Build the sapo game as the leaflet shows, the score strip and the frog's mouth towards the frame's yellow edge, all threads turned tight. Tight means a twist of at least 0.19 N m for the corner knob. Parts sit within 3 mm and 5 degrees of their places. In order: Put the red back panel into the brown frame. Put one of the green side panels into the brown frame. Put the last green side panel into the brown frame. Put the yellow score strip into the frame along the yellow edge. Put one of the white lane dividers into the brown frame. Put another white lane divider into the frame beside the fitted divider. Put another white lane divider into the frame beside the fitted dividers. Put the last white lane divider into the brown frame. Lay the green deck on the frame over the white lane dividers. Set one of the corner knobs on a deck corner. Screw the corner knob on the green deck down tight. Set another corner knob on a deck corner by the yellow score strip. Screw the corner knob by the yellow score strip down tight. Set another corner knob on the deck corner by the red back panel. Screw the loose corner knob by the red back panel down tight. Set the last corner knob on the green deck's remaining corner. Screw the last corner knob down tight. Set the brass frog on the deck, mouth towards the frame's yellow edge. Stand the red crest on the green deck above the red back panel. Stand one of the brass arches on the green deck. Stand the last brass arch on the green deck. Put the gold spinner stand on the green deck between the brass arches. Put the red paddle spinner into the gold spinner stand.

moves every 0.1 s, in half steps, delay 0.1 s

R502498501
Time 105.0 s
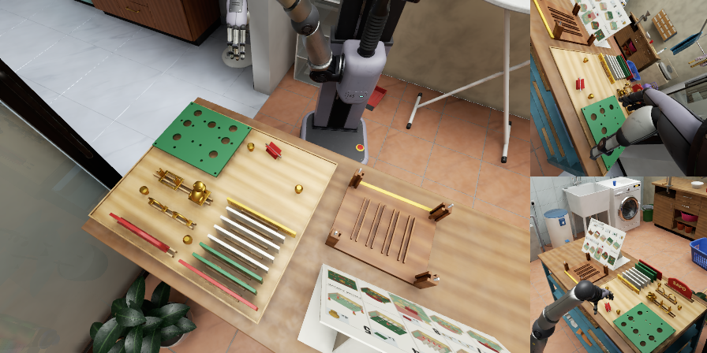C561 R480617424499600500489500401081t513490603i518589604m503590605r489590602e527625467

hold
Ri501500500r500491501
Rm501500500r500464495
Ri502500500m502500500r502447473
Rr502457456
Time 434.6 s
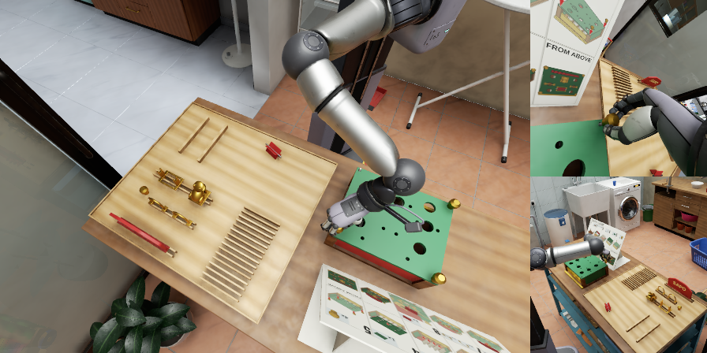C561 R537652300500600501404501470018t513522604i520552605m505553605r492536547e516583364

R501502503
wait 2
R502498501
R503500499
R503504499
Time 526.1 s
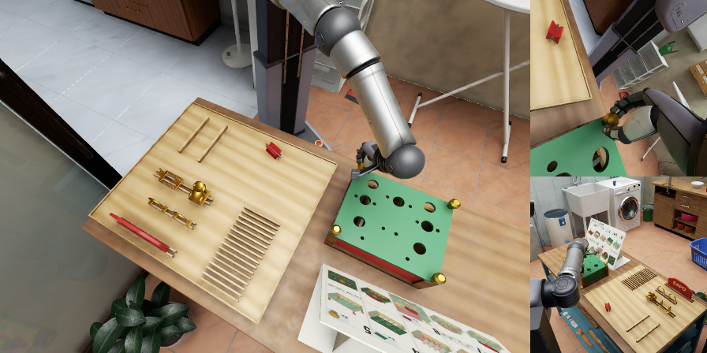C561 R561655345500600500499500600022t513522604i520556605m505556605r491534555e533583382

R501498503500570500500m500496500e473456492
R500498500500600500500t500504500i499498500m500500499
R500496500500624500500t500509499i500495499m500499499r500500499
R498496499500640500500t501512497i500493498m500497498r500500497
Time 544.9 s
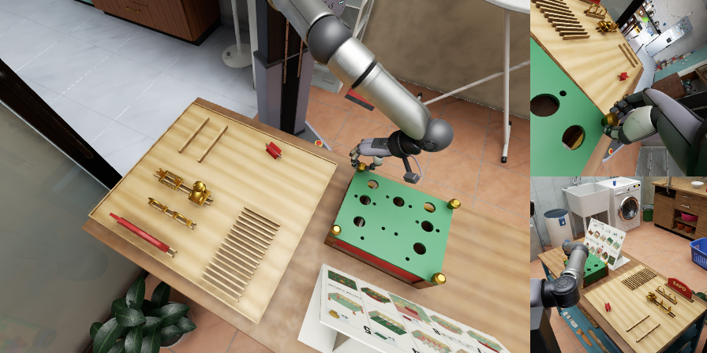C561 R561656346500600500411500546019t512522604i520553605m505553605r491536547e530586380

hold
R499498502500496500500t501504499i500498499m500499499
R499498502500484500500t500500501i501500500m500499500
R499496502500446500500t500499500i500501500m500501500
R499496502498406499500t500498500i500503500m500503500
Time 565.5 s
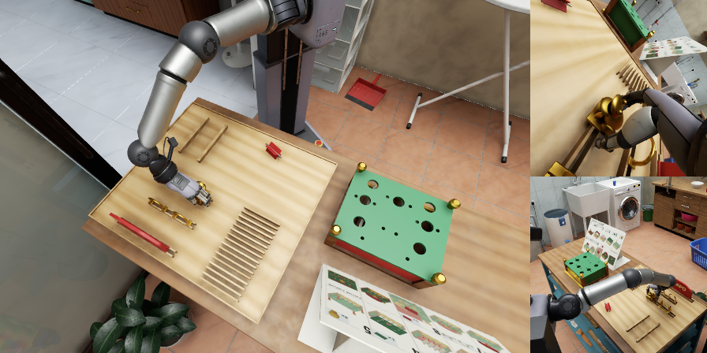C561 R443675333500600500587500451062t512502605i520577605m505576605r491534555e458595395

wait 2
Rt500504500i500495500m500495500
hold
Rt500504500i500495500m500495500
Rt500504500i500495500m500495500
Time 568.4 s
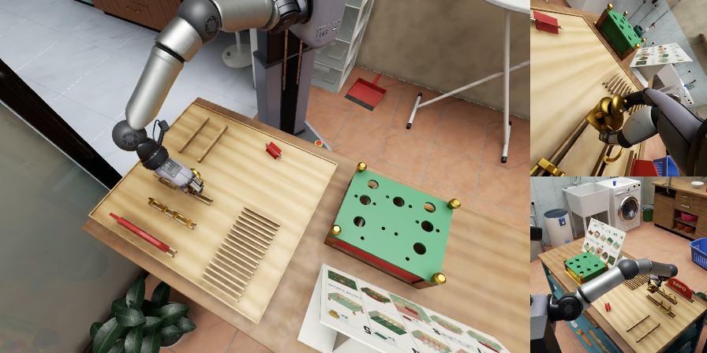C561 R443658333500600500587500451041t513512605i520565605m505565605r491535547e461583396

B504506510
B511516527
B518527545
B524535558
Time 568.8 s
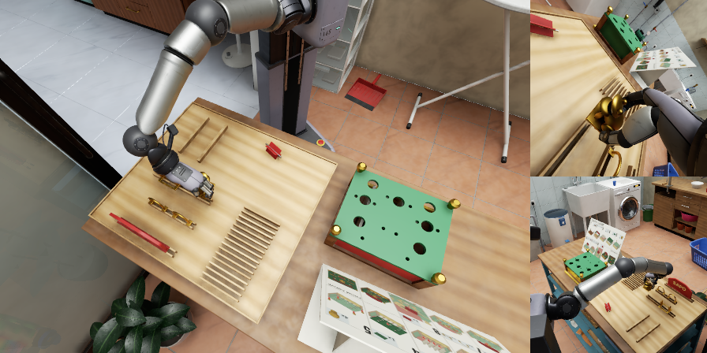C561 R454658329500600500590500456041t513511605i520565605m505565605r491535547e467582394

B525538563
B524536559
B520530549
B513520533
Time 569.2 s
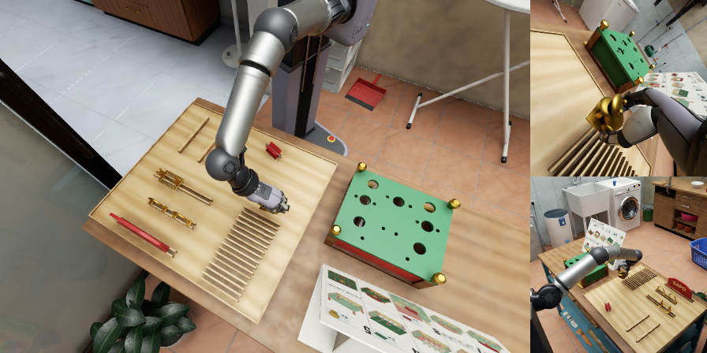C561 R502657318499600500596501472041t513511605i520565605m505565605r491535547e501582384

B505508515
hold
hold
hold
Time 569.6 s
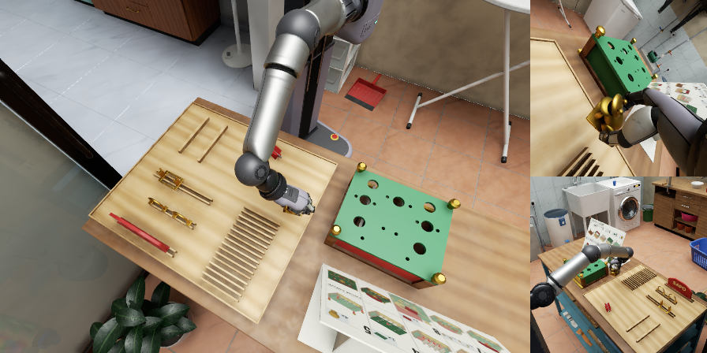C561 R512658317500600500597500476041t513511605i520565605m505565605r491535547e513583382

hold
hold
hold
hold
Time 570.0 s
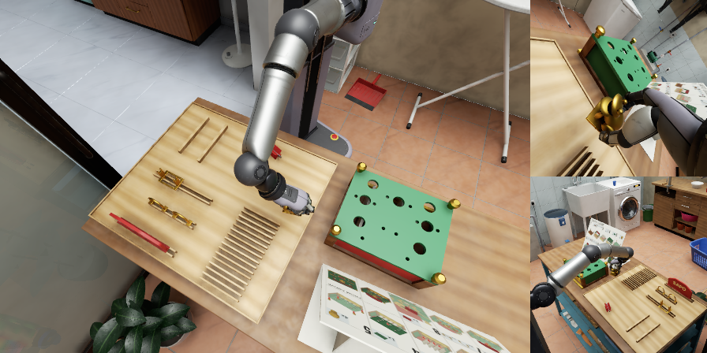C561 R512658317500600500597500476041t513511605i520565605m505565605r491535547e513583382

R513480499500502500500
R530462495
R553434486500506500500
R571418483500508500500
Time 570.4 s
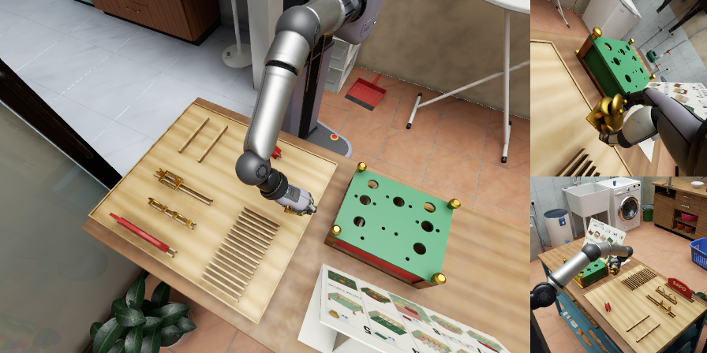C561 R514655316500600500597500475041t513511605i520565605m505565605r491535547e513581382

R587412476500510500500t503521496r500501500
R598418474500510500500
R611442468500512500500
R624466467500514500500
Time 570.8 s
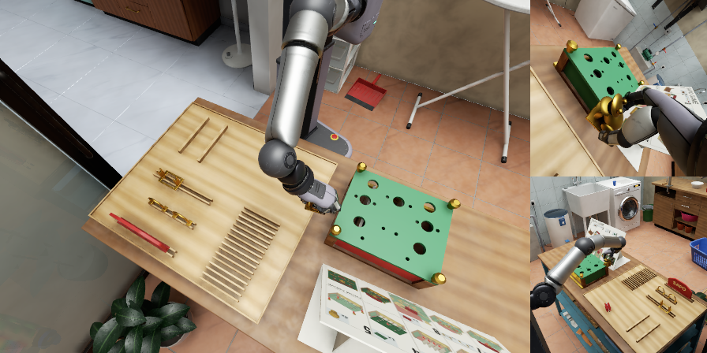C561 R527642312500600500595500470041t514511605i520565605m505565605r491536547e520573383

R632486463500514500500
R635496462500516500500e578504481
R635504462501516498500t500521496
R633512462501516498500
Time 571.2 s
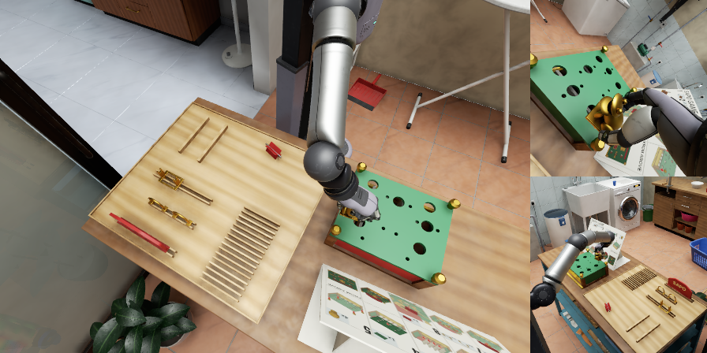C561 R547640306499600500593501462041t514511605i520565605m505565605r491536547e530571382

R628526464501514498500
R616536468498512499500
R586546478498510499500
R553548486
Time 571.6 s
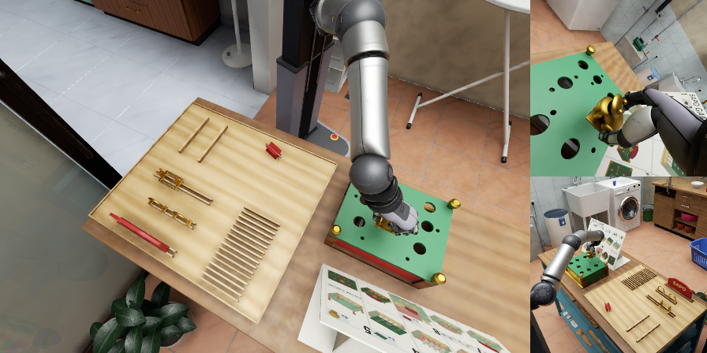C561 R566644300500600501590501456041t513511605i520565605m505565605r491536547e542576378

R524534494
R509518499
hold
hold
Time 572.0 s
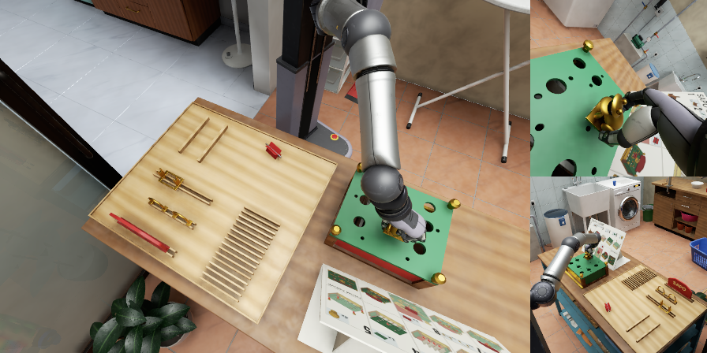C561 R571650298500600500589500454041t513511605i520565605m505565605r491536547e546580376

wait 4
R499494504
R498494506
hold
hold
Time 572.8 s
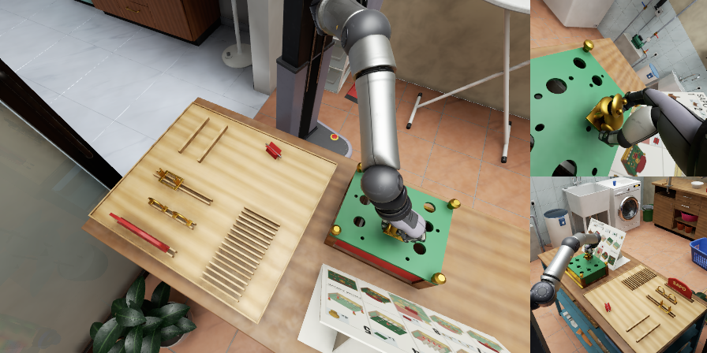C561 R571650299500600500589500454041t513511605i520565605m505565605r491536547e546580376

hold
hold
R499504504498500499500
R499512504497502497500
R498518506495502496500
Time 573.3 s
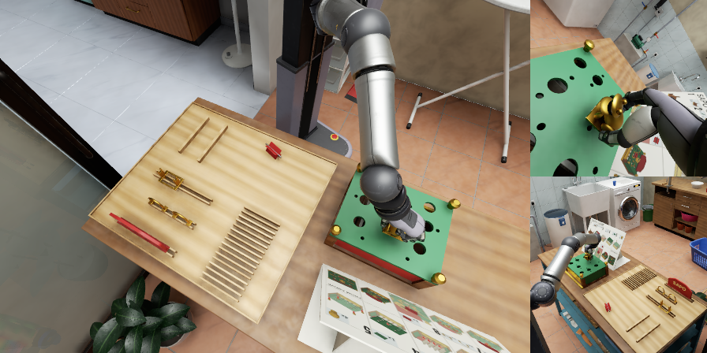C561 R571651299500600500589500454041t513511605i520565605m505565605r491536547e546580376

R498522506495502496500
R500522506
R500520504496500499500
R500514504
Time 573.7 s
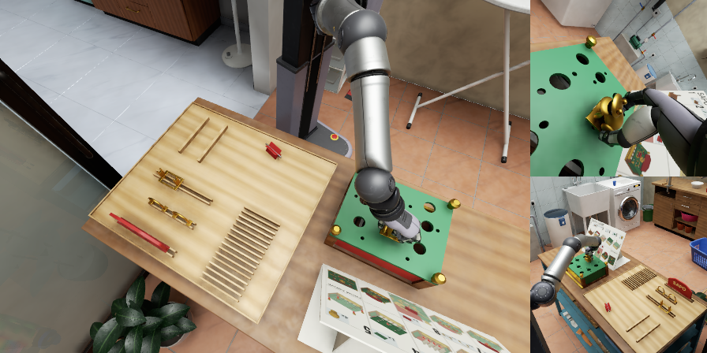C561 R571655299502600498588497453041t513511605i520565605m505565605r491536547e544580376

R499506502
hold
hold
hold
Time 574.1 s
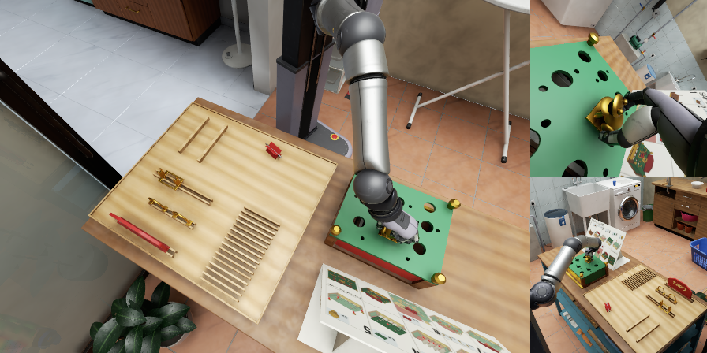C561 R571656299502600497588497453041t513511605i520565605m506565605r491536547e544581376

R499504502
R499510504
R499510504
hold
Rt499521496i499490498
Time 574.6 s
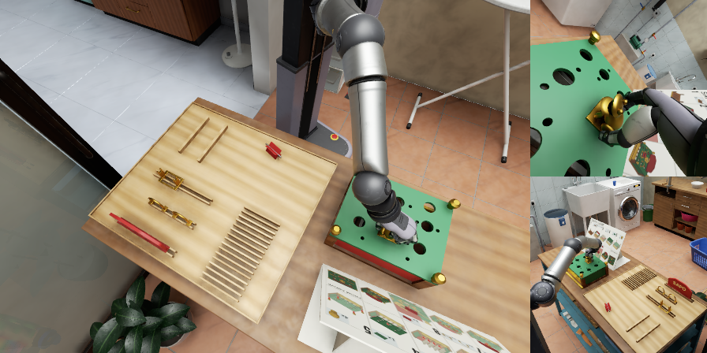C561 R571658299502600497588497453041t513511605i520565605m506565605r491536547e543582376

hold
hold
R499498502t500511499i500495500m499494499
Rt501500500i499500500m500499500
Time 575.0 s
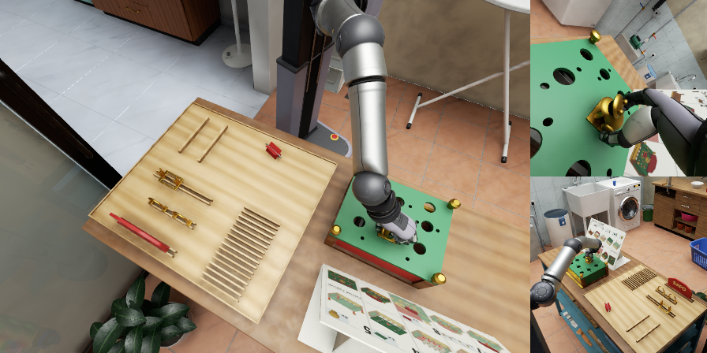C561 R571658299502600497588497453041t512512605i521565605m506566605r491536547e543582375

Rt501498500i500501500m500501500
Rt501497500i500503500m500502500
Rt500496500i500504500m500503500
Rt500493500i500509500m500508500r500499502
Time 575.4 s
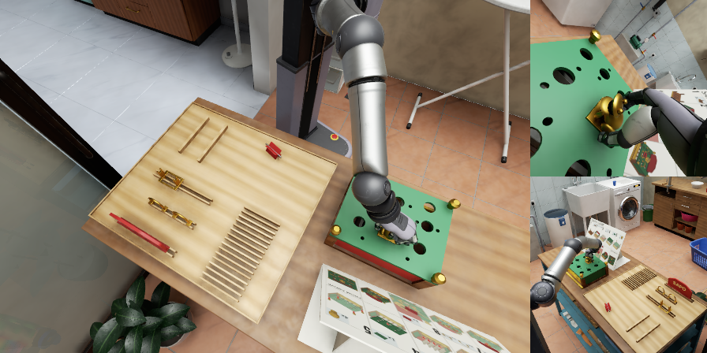C561 R570658299502600497588497453047t513509605i521567605m505568606r491536547e543582375

Ri499508500r500498505
Rr500498506
Rt499499500r500499505
Rr500500503
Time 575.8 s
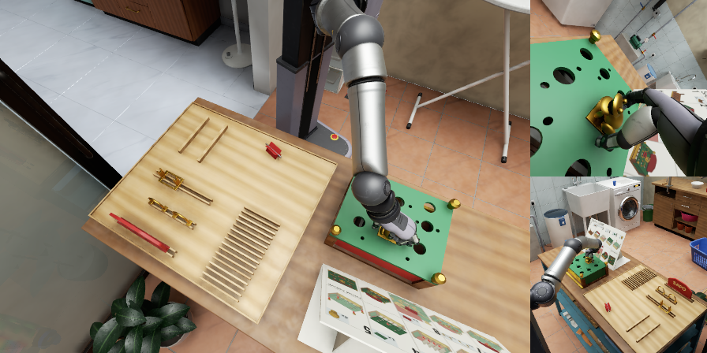C561 R570658299502600497588497453060t513503605i520576605m505575606r491534552e543582375

Rr500500502
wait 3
R501496503
hold
R500484504
R499466504
R499440502e506470511
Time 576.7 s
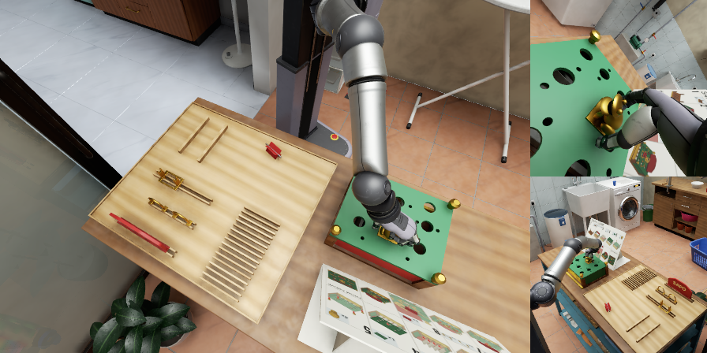C561 R570658299502600497588497453061t512503605i520576605m505575606r491534555e543582376

R499416502e509460516
R489402502500506500500e505450521
R468400505500514500500
R440414505500526500500
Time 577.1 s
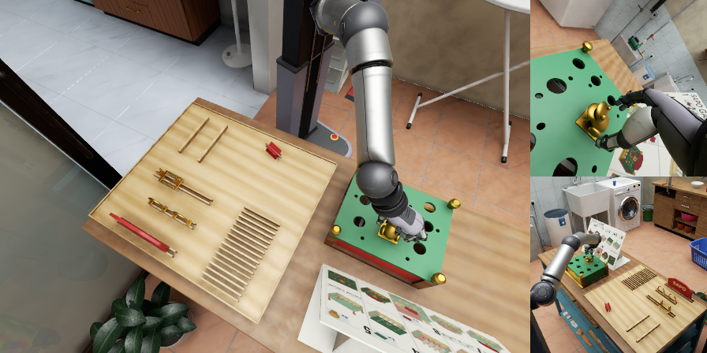C561 R570647299502600497588496453061t512503605i520576605m505575606r491534555e544576378

R412436505502536501500
R395456506502544501500
R386470505502548501500
R384476506502550501500
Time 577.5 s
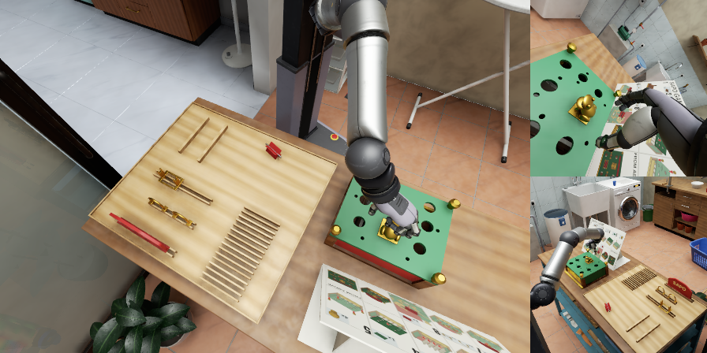C561 R561637299502600497581497442061t512503605i520576605m505575606r491534555e540568382

R384476506502550501500
R384476506502550501500
R385476504502550501500
R385478504501548503500e489488511
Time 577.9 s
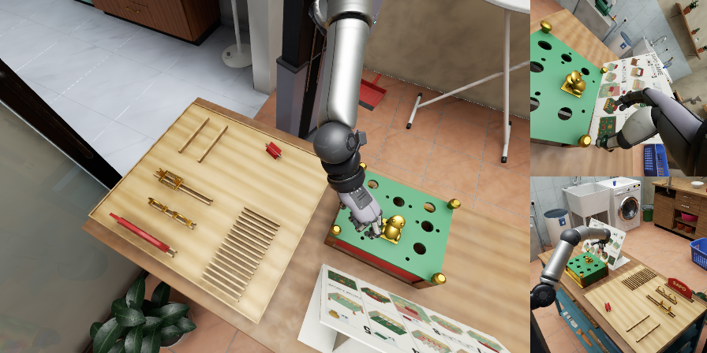C561 R541632300501600498560497420061t512503605i520576605m505575606r491534555e535562386

R387478503501548503500e493494506
R400480504501542503500e496496505
R419482503500534500500
R445488504500524500500
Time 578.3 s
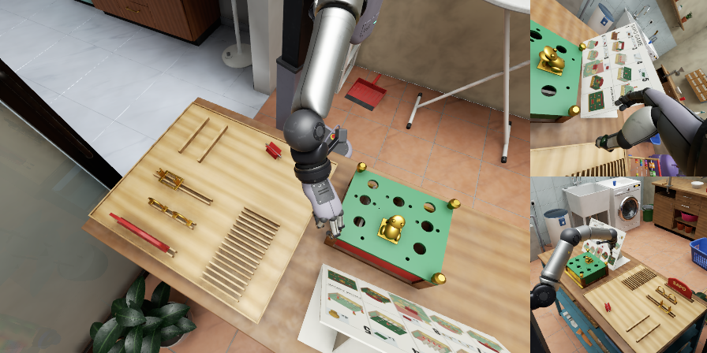C561 R523629300500600498538498408061t512503605i520576605m505575606r491534555e533561388

hold
hold
hold
hold
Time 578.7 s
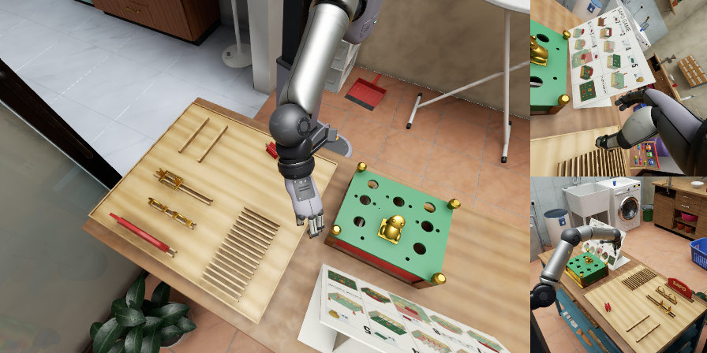C561 R516628300500600498528498404061t512503605i520576605m505575606r491534555e533561388

hold
hold
R502498501
hold
R502500501
R502500501
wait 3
B497498500
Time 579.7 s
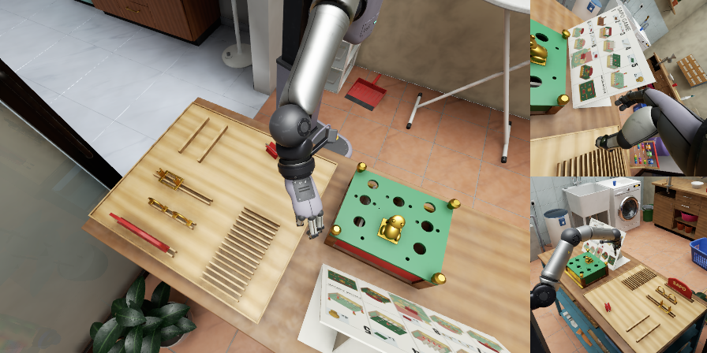C561 R516628300500600498528498404061t512503605i520576605m505575606r491534555e533561388

B490492500
B479483500
R494498504500500500500 B469474500
B460467500
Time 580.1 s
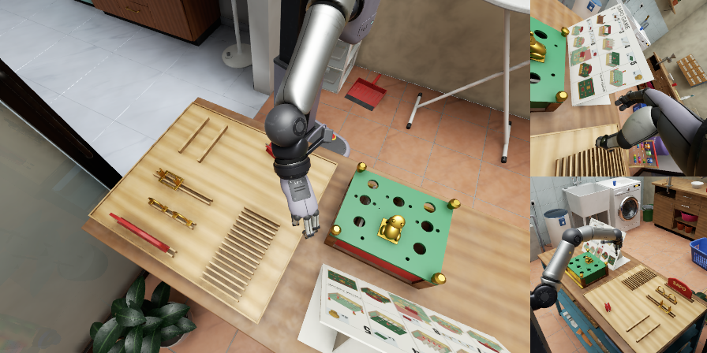C561 R512628300499600498528499404061t512503605i520576605m505575606r491534555e528561388

B455462500
B452460500
B452460500
B454463500
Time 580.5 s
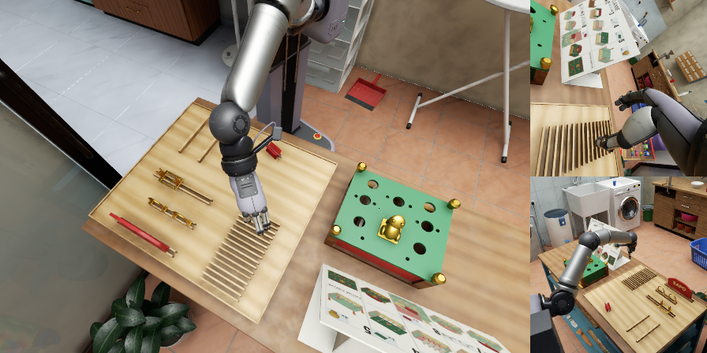C561 R487628302500600498528499404061t512503605i520576605m505575606r491534555e504561390

B460467500
B468474500
R506498500 B478482500
B489491500
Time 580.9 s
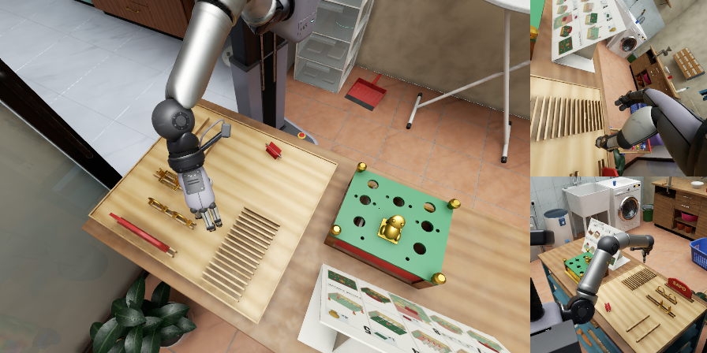C561 R465628304500600498528498404061t512503605i520576605m505575606r491534555e482560392

hold
hold
hold
hold
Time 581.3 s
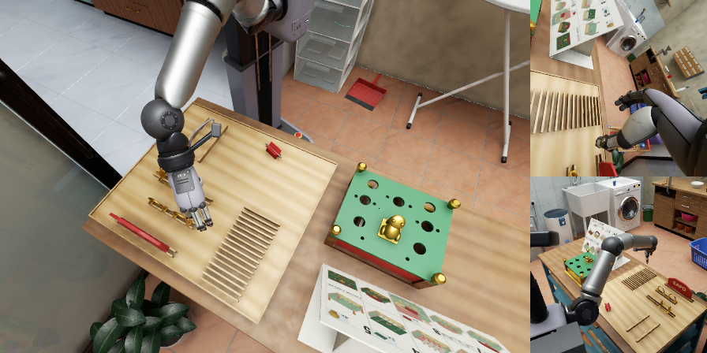C561 R462628304500600498528498404061t512503605i520576605m505575606r491534555e479560392

hold
hold
hold
R481504504500508500500i500499500m500498500
